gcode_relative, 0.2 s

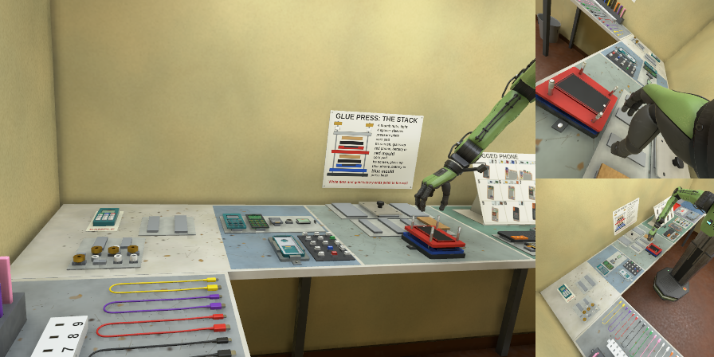R 248 -433 106, 2 -5 -100, 97 26 1, 62, tips 15 8 124, 24 86 126, 7 85 126, -10 40 66. Base. Camera 775 914 478, 3 -97 -23, -100 -5 7

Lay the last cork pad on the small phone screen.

G91 G1 X-17.0 Y-37.4 Z-6.8 A1.0 B0.0 C0.5 S62.5
